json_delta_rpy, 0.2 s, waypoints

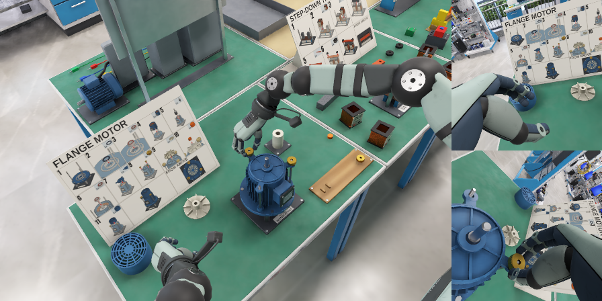R 633 -80 189, 1 0 -100, 28 96 0, 20, tips 12 22 105, 20 55 106, 6 55 106, -9 34 56. L 503 226 228, 22 -46 -86, -90 -43 0, 38, tips 13 -14 104, 20 -65 106, 5 -65 106, -8 -34 56. Base. Camera 179 297 902, 53 -35 -77, -64 -76 -10

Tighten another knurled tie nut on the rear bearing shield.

{"right": {"position": {"x": -1.2, "y": -1.3, "z": 0.5}, "rotation": {"roll": 0.4, "pitch": -0.3, "yaw": -26.5}, "grip": 0.04, "thumb": {"thumb_x": 3.0, "thumb_y": 19.0, "thumb_z": -6.0}, "index": {"index_x": -2.0, "index_y": -10.0, "index_z": -3.0}, "middle": {"middle_x": -1.0, "middle_y": -8.0, "middle_z": -3.0}, "ring": {"ring_x": 0.0, "ring_y": 0.0, "ring_z": -3.0}}, "left": {"position": {"x": -0.8, "y": -0.5, "z": 0.4}, "rotation": {"roll": 0.1, "pitch": 0.0, "yaw": 0.0}, "grip": 0.47, "thumb": {"thumb_x": 0.2, "thumb_y": -0.1, "thumb_z": 0.0}, "index": {"index_x": 0.0, "index_y": -0.1, "index_z": 0.0}, "middle": {"middle_x": 0.0, "middle_y": -0.1, "middle_z": 0.0}, "ring": {"ring_x": 0.0, "ring_y": 0.0, "ring_z": 0.1}}, "base": {"forward": 0.0, "left": -0.1, "turn_left": 0.0}}
